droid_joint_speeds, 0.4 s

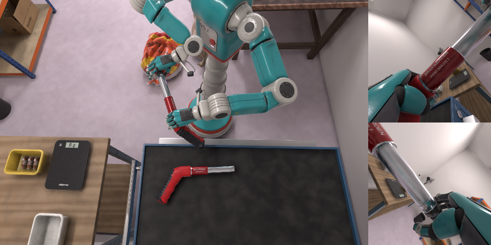R joints 120 -2 -110 112 -121 109 -47, 349 18 1082, 47 -19 -86, 78 -37 51, 35, tips 10 11 82, 14 56 83, 3 56 82, -8 57 80, -18 58 72. L joints 50 66 -39 109 76 -32 10, 422 168 1078, 44 -40 -81, -75 33 -57, 0, tips 10 -25 79, 13 -36 80, 3 -34 79, -8 -34 77, -18 -45 72. Torso joints 405. Camera 516 388 1685, -18 -28 -94, -73 68 -6

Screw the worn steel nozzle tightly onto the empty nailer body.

[-0.25, 0.01, -0.05, -0.09, -0.24, 0.10, -0.06, 0.36, 0.000, 0.000, 0.000, 0.000, 0.000, 0.000, 0.000, 0.000, 0.000, 0.000, -0.002, 0.000, 0.000, 0.000, 0.000, -0.02, 0.00, 0.00, 0.00, -0.01, 0.02, 0.00, 1.00, 0.000, 0.000, 0.000, 0.000, 0.000, 0.000, 0.000, 0.000, 0.000, 0.000, 0.000, 0.000, 0.000, 0.000, 0.000, 0.004]
